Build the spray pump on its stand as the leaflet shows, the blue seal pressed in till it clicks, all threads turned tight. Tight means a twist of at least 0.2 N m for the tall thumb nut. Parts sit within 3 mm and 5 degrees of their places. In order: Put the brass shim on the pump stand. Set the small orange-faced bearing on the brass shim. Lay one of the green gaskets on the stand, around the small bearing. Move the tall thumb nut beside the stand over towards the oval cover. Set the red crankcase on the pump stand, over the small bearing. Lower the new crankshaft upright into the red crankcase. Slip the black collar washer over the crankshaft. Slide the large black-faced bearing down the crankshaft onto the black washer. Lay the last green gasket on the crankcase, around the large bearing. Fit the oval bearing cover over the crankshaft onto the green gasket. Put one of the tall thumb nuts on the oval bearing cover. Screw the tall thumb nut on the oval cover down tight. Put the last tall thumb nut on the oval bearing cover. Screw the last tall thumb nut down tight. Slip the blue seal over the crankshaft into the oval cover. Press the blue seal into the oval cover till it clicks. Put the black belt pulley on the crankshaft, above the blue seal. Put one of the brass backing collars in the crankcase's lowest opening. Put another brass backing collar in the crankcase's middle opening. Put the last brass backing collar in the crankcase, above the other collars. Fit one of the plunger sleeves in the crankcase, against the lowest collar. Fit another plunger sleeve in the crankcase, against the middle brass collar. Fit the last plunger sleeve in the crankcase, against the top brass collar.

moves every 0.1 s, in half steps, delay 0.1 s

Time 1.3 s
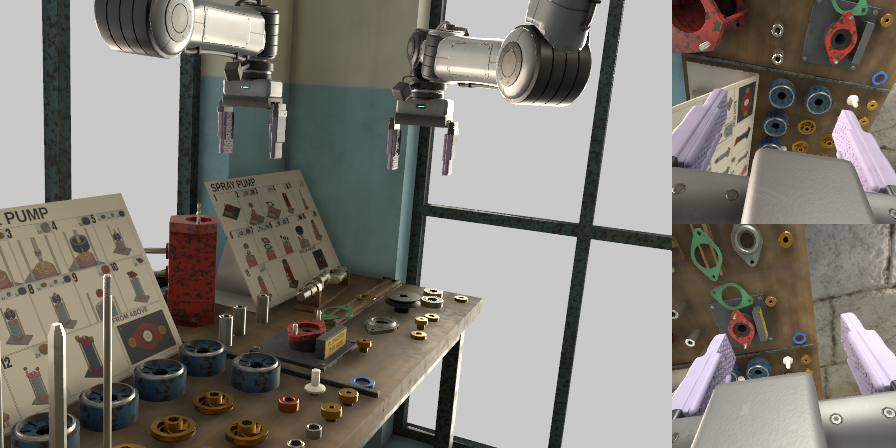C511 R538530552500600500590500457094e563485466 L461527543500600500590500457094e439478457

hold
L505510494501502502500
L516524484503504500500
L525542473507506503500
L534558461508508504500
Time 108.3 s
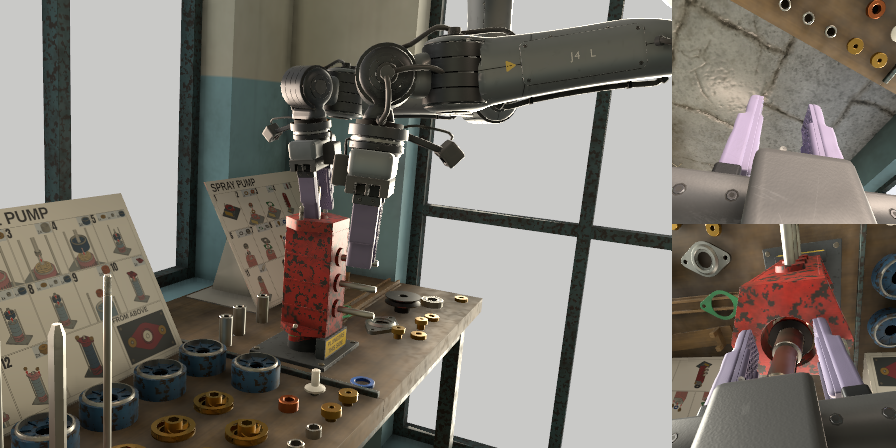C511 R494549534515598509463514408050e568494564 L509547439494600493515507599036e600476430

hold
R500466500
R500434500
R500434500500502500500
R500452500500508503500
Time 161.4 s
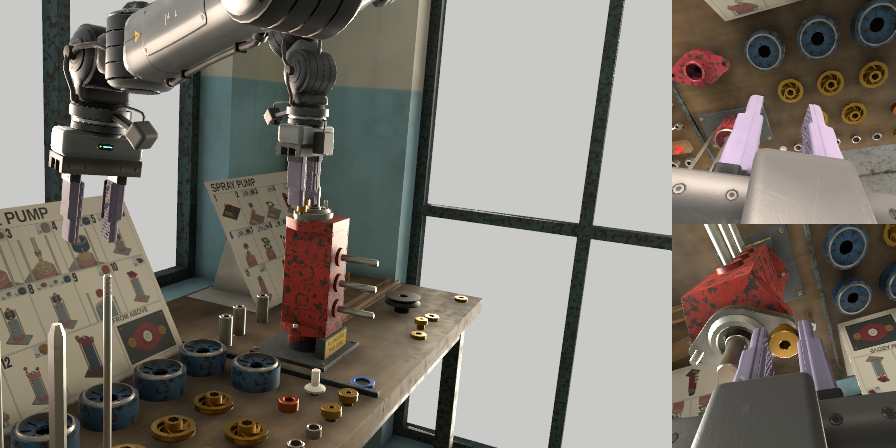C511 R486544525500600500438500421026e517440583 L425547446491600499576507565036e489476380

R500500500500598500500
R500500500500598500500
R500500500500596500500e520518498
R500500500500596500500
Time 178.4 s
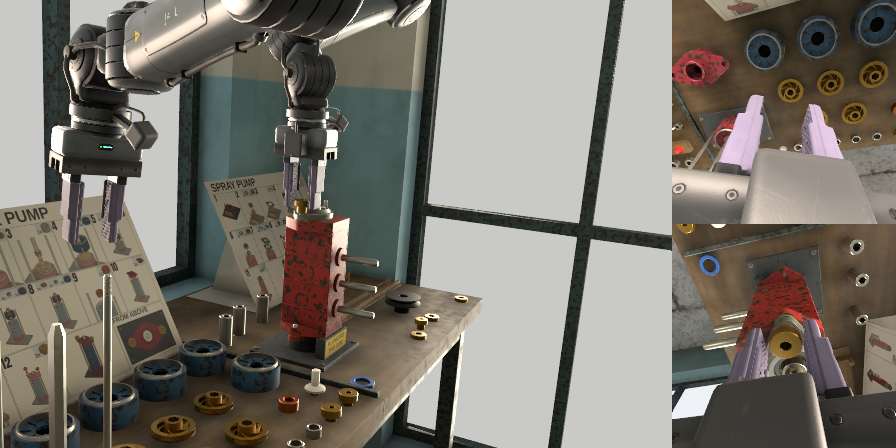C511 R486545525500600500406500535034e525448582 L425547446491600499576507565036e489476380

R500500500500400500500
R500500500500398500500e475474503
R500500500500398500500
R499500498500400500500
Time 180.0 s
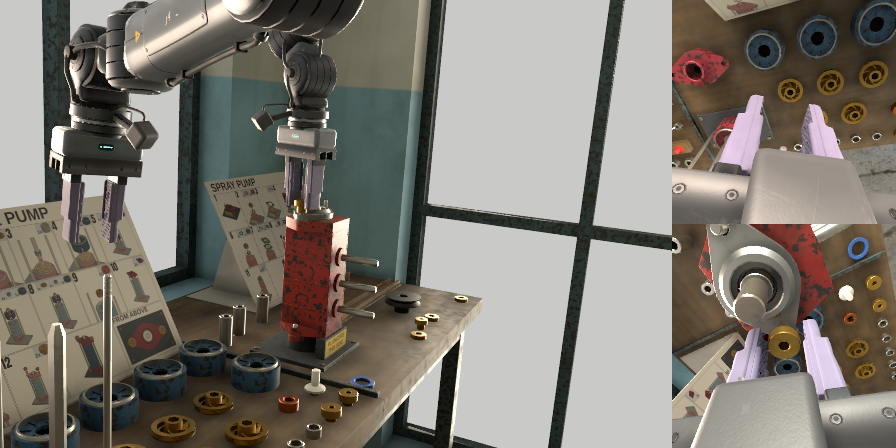C511 R486545525500600500575500434034e513436582 L425547446491600499576507565036e489476380

hold
hold
hold
hold
hold
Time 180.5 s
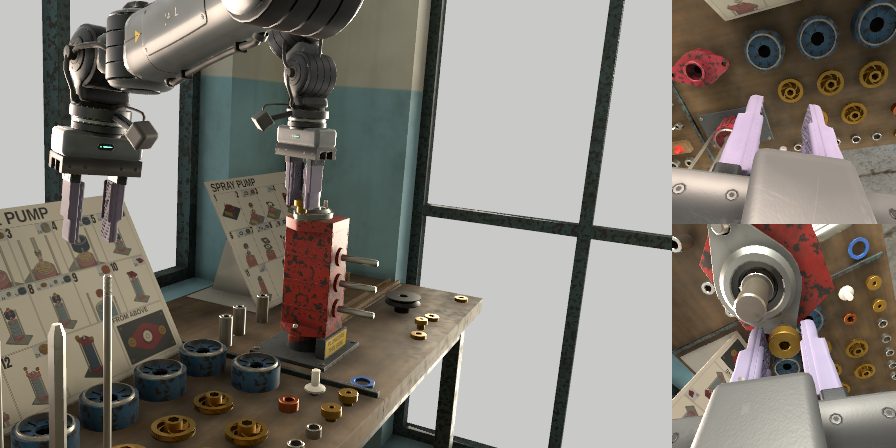C511 R486545525500600500575500434027e513436582 L425547446491600499576507565036e489476380

R500500500500508500500
R500500500500544500500
R500500500500582500500
R500500500500598500500
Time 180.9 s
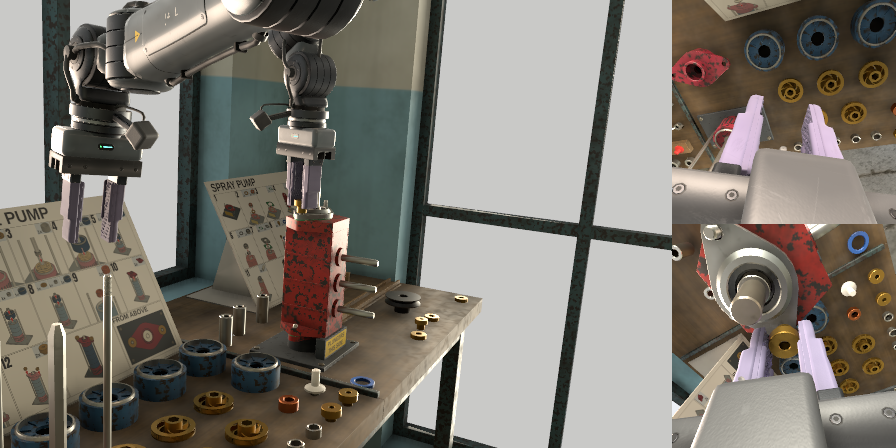C511 R486545525500600500564500424026e514437582 L425547446491600499576507565036e489476380

R500500500500600500500
R500500500500600500500
R500500500500602500500
R500500500500602500500
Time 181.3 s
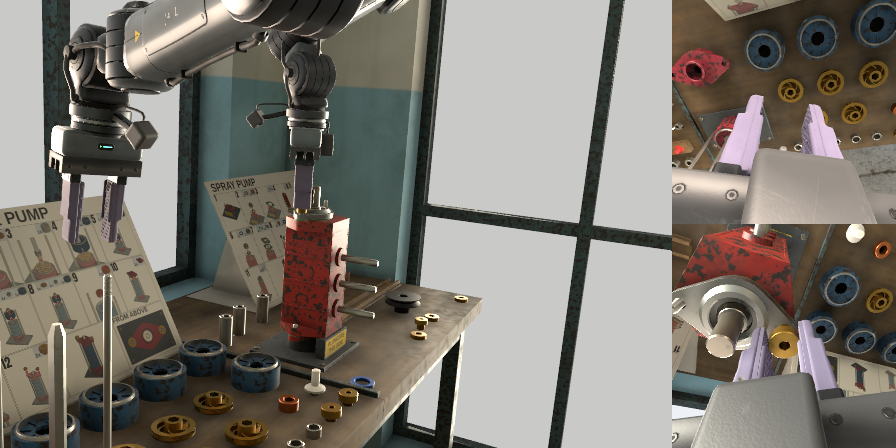C511 R486545525500600500485500401026e521444582 L425547446491600499576507565036e489476380

R500500500500600500500
R500500500500600500500
R500500500500602500500e519520496
R500500500500602500500
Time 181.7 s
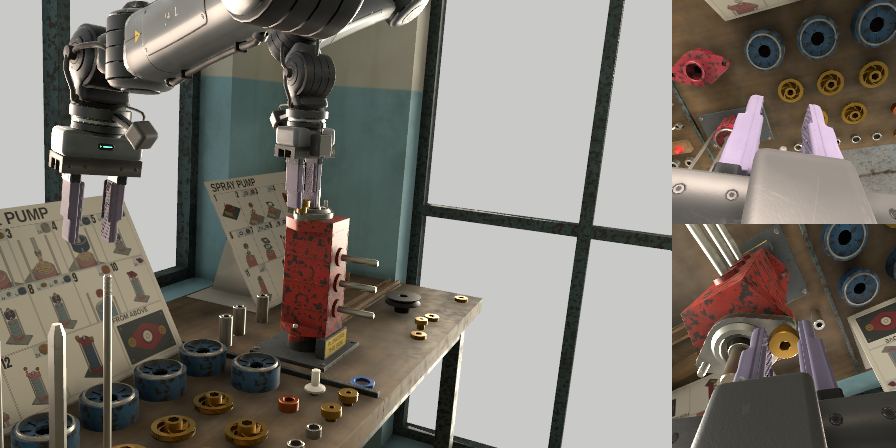C511 R486545525500600500426500432026e525448581 L425547446491600499576507565036e489476380

R500500500500600500500
R500500500500600500500e519516496
R500500500500602500500
R500500500500602500500
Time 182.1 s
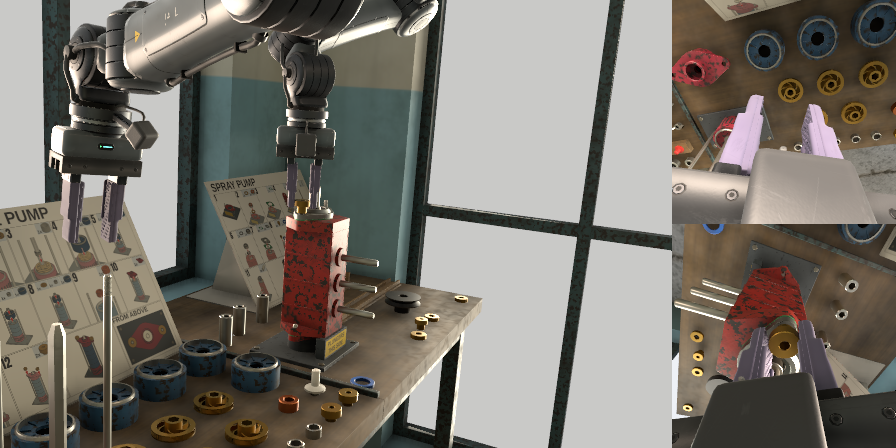C511 R486545525500600500400500503026e529452580 L425547446491600499576507565036e489476380

R502500499500602500500e503500500
R502500499500600500500e498494504
R500500500500600500500e503502500
R500500500500602500500e501500502
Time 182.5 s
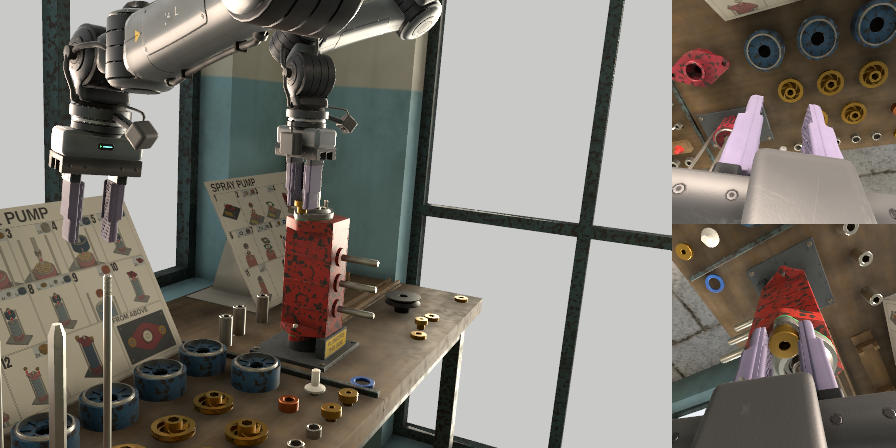C511 R486545525500600500430500572026e530454579 L425547447491600499576507565036e489475380

R500500500500602500500
R500500500500602500500e501500502
R502500499500600500500e497496502
R500500500500600500500
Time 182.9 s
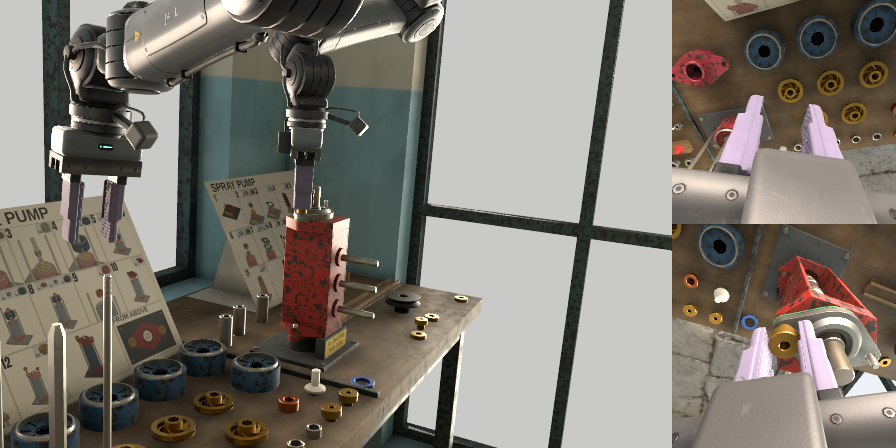C511 R486545525500600500510500599026e531454579 L425547446491600499576507565036e489476380

R502500499500594500500e511512495
R500500500500560500500
R500500500
hold
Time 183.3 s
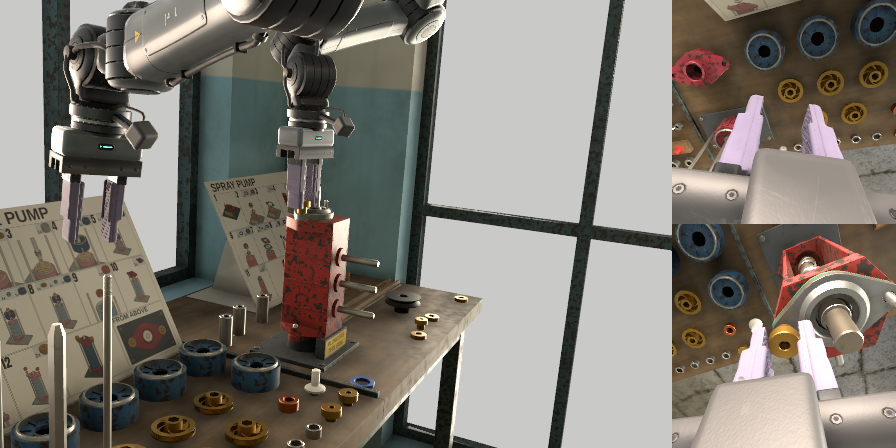C511 R486545525500600500560500580026e532456579 L425547447491600499576507565036e489476380

hold
R500500500500500500510
R500500500500500500508
hold
hold
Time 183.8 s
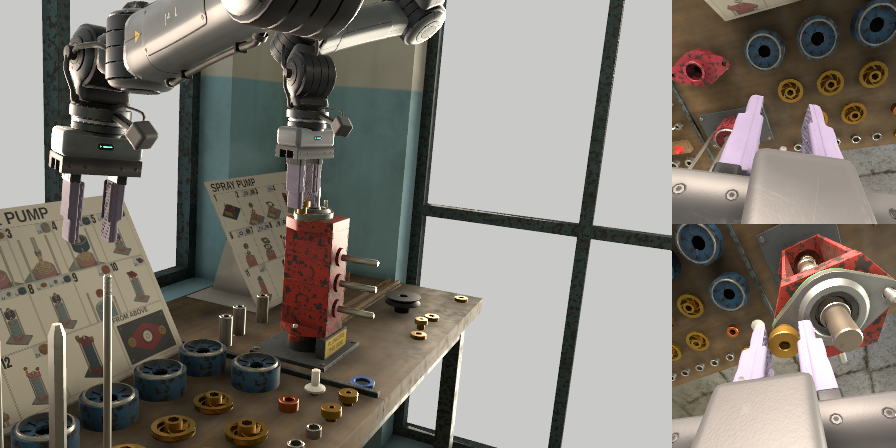C511 R486545525500600500561500579031e533456579 L425547446491600499576507565036e489476380

R500500500500476500500
R500500500500436500500
R500500500500408500500
R500500500500400500500e481480508
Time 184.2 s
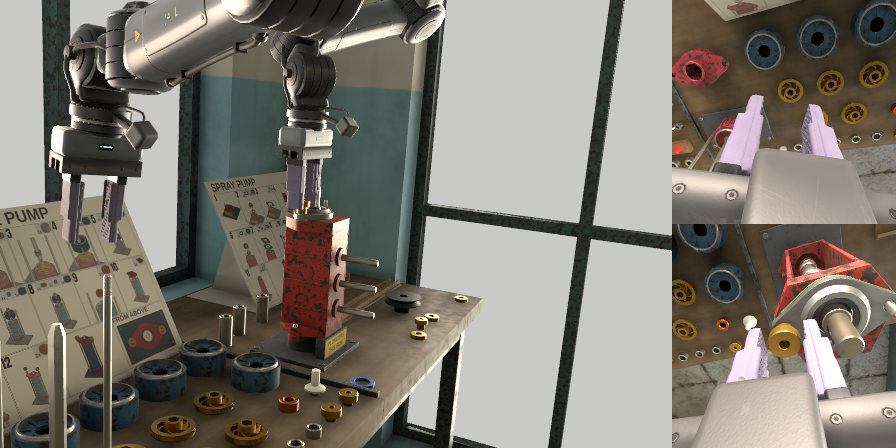C511 R486545524500600500541500591034e532455579 L425547446491600499576507565036e489476380

R500500500500400500500
R501500502500398500500
R500500500500398500500e479478508
R500500500500400500500
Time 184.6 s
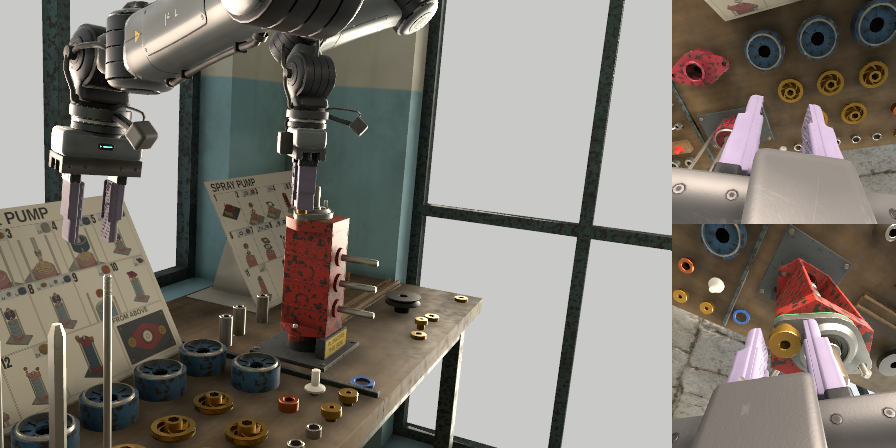C511 R486545525500600500466500594034e528451581 L425547446491600499576507565036e489476380

R498500501500400500500
R501500502500398500500e479476505
R500500500500398500500
R500500500500400500500
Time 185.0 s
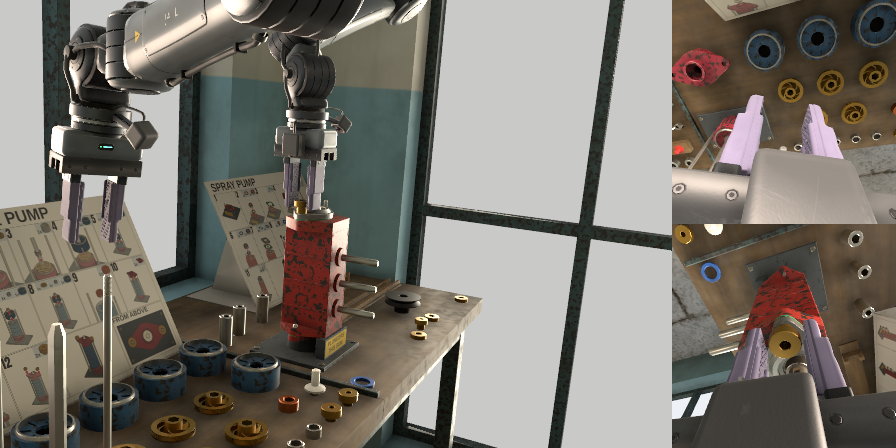C511 R486546525500600500410500544034e523446582 L425547446491600499576507565036e489476380

R502500499500400500500e475476503
R500498500500398500500
R500498500500398500500
R500500500500400500500
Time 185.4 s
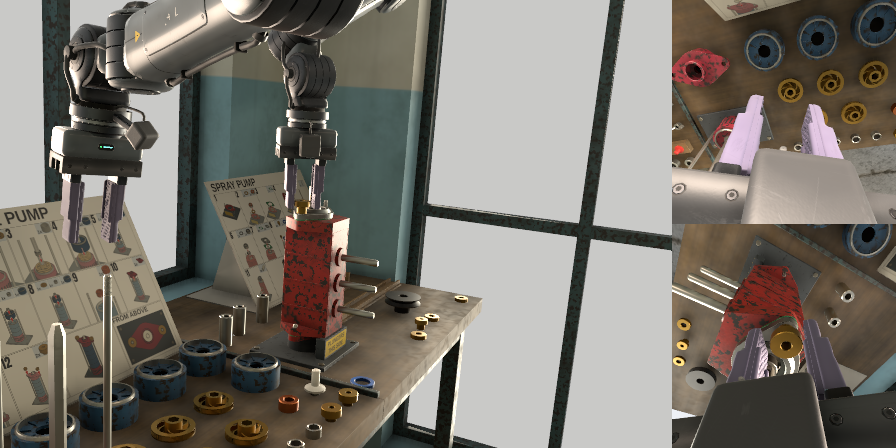C511 R486545525500600500409500459034e517440583 L425547446491600499576507565036e489476380

R500500500500400500500e473474500
R500500500500400500500
R500500500500398500500e490490500
R500500500500398500500
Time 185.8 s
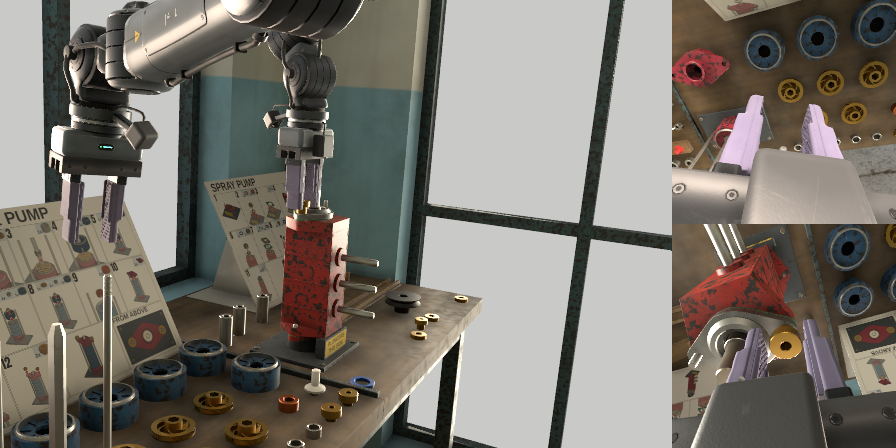C511 R486545525500600500454500411034e512436582 L425547447491600499576507565036e489476380

R500500500500400500500e504502502
R497500500500400500500
R502500499500400500500e506504501
R498500501500398500500e512508504
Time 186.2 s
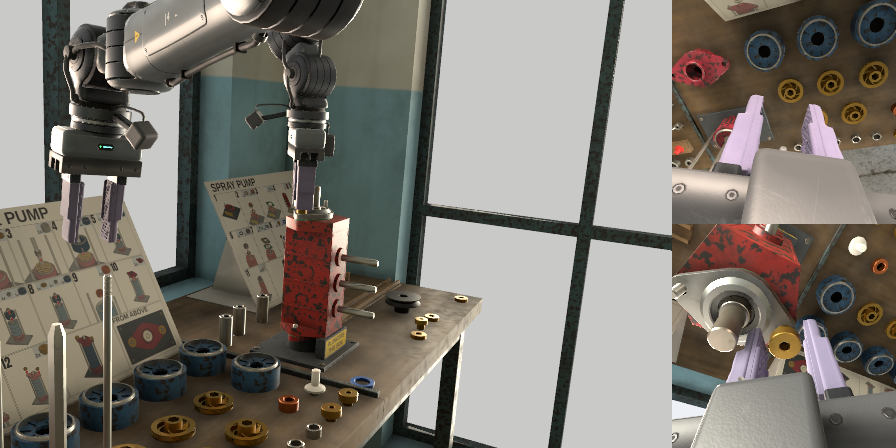C511 R487546525500600501529500404034e511435582 L425547446491600499576507565036e489476380

R503500500500422500500e514510502
R500500500500464500500
hold
hold
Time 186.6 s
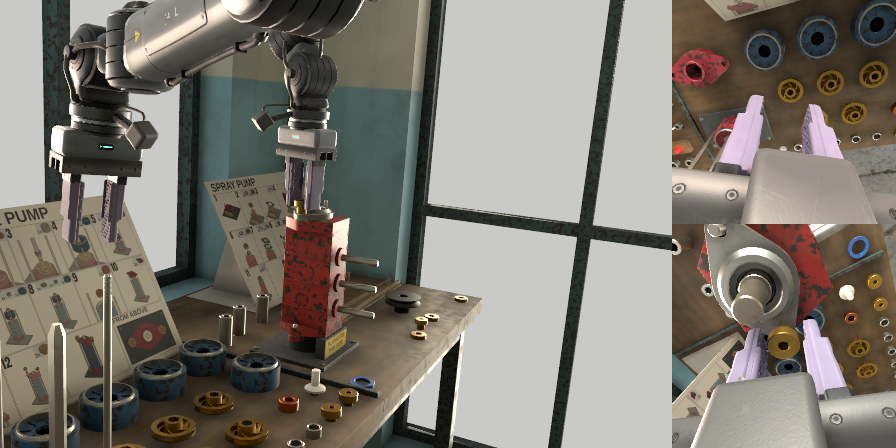C511 R487545525500600500574500433034e513437582 L425547446491600499576507565036e489476380

R500500500500500500466
hold
hold
hold
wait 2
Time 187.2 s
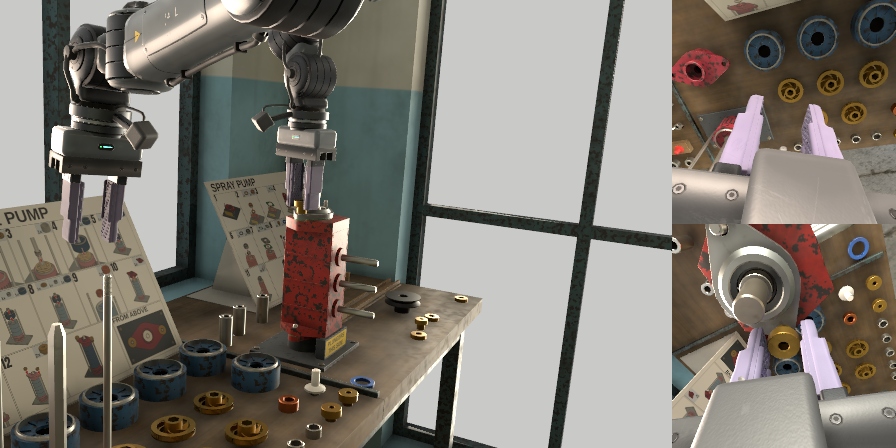C511 R486545525500600500575500434026e513437582 L425547447491600499576507565036e489476380

hold
hold
R500500500500524500500
R500500500500564500500
R500500500500592500500
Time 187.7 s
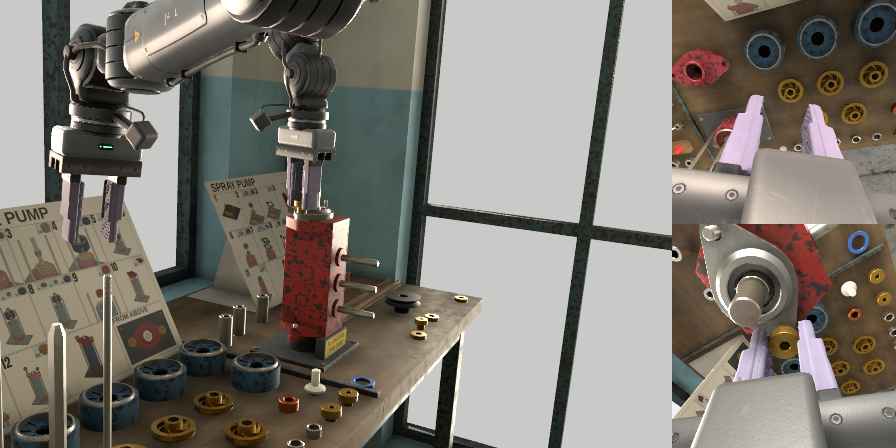C511 R486545525500600500565500424026e514437582 L425547446491600499576507565036e489476380

R500500500500600500500
R500500500500600500500
R500500500500600500500
R500500500500602500500
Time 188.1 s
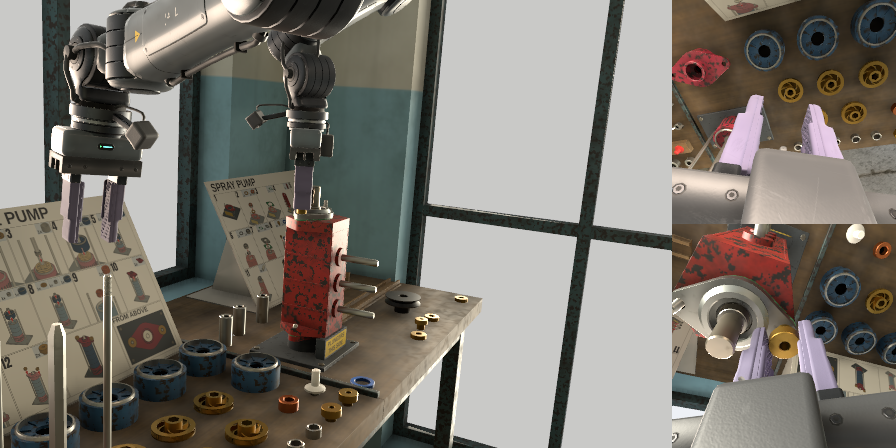C511 R486546525500600500495500400026e519443582 L425547446491600499576507565036e489476380

R500500500500602500500
R500500500500600500500e520518498
R500500500500600500500
R500500500500602500500
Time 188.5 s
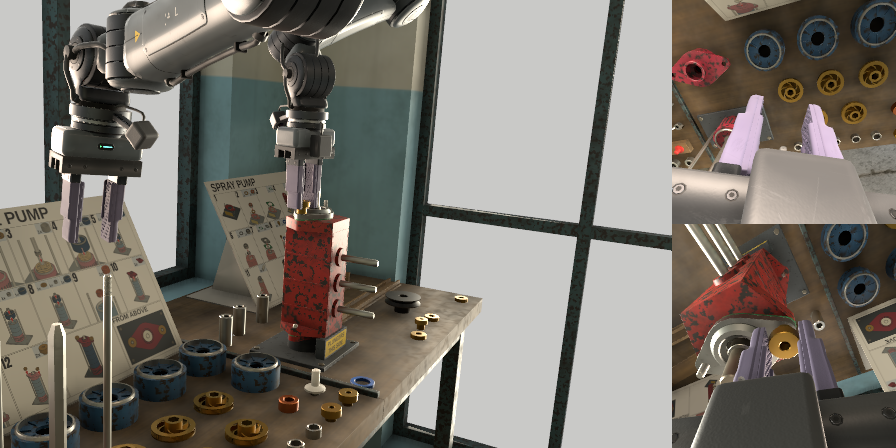C511 R486546525500600500427500432026e525448581 L425547446491600499576507565036e489476380

R500500500500602500500
R500500500500602500500e517516496
R500500500500600500500
R500500500500600500500
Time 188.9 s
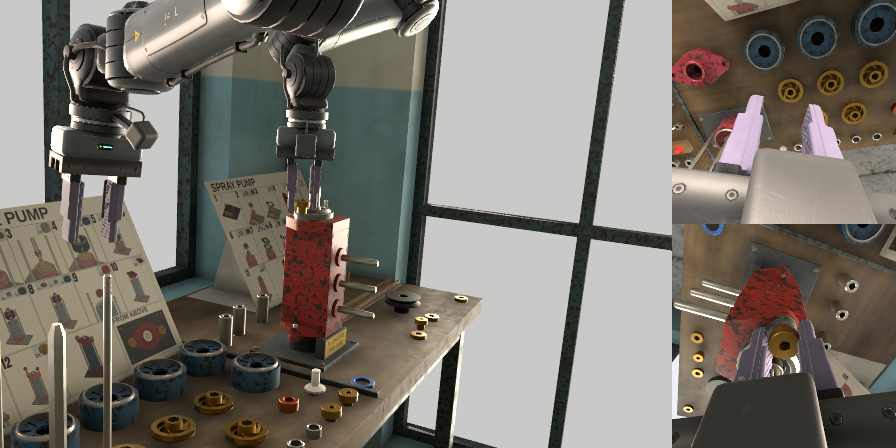C511 R486546525500600500401500512026e530453580 L425547446491600499576507565036e489476380

R500500500500602500500e509510496
R500500500500602500500e498498501
R500500500500600500500
R502500499500600500500e500500500
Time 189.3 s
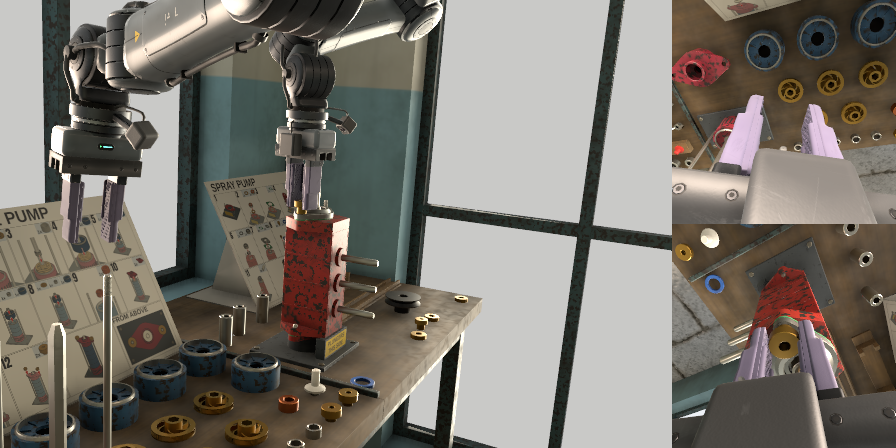C511 R486546525500600500438500578026e531455579 L425547447491600499576507565036e489476380

R503500500500602500500e498496501
R501500502500602500500
R502500499500602500500e498498501
R500500500500600500500
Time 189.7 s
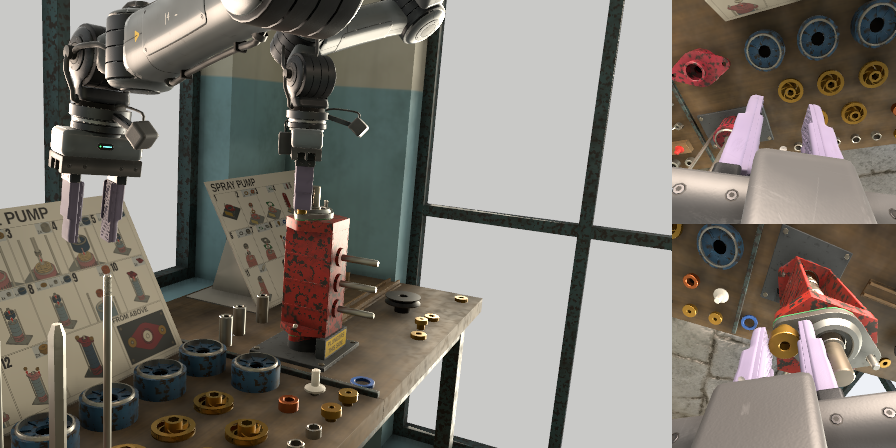C511 R486546525499600500501500600026e532455579 L425547446491600499576507565036e489476380

R500500500499600498500e507510495
R502500499500578500500
R500500500500538500500
R500500500
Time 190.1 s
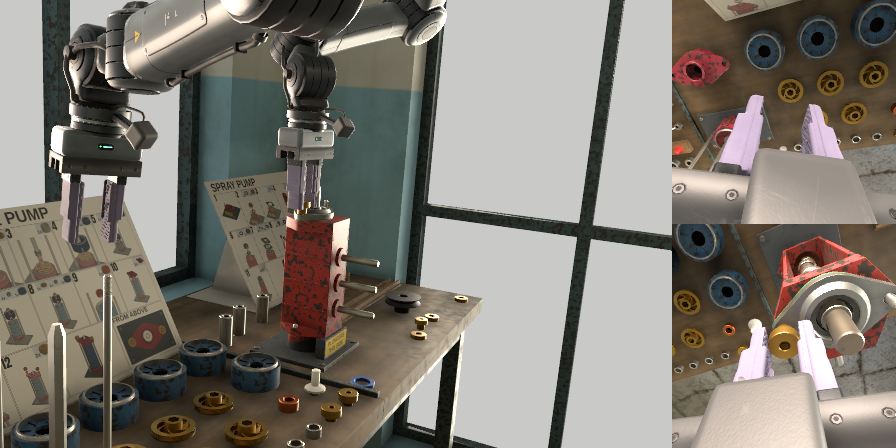C511 R486546525500600500560500580026e533457578 L425547446491600499576507565036e489476380

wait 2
R502500499500500500510
R500500500500500500508
hold
R500500500
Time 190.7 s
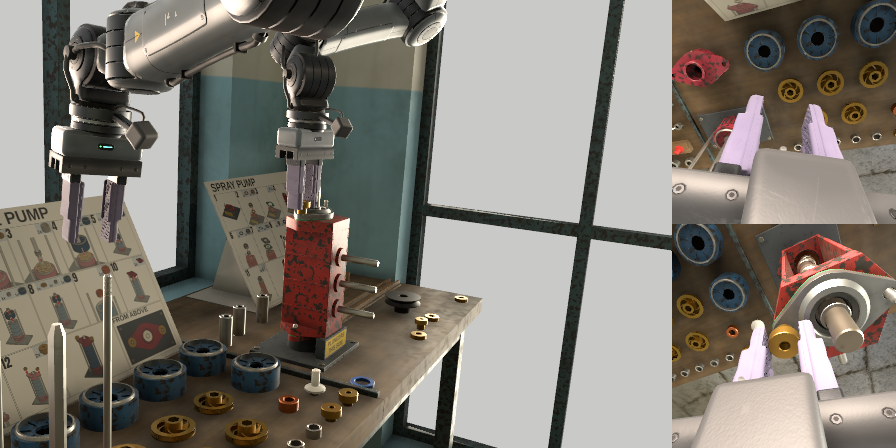C511 R486546525500600500561500579036e533457578 L425547446491600499576507565036e489476380

R500500500500476500500
R500500500500436500500
R500500500500408500500e483480510
R500500500500400500500
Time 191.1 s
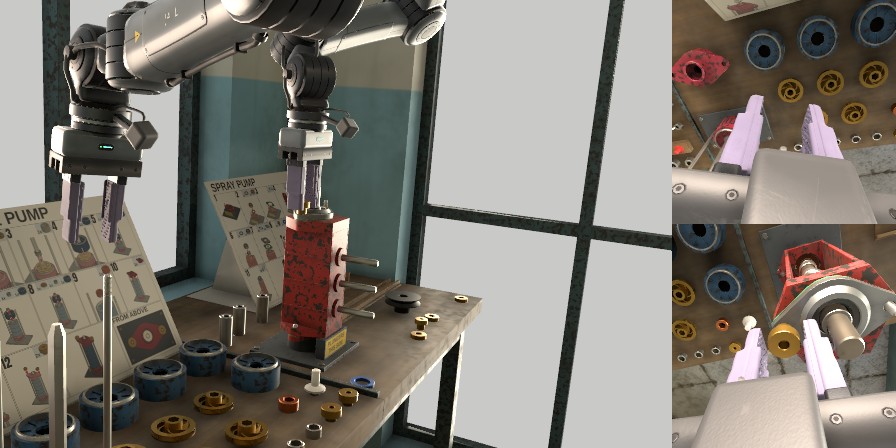C511 R486546525500600500541500591034e532456579 L425547446491600499576507565036e489476380

R498500501500400500500
R500500500500398500500
R500500500500398500500e479476508
R500500500500400500500
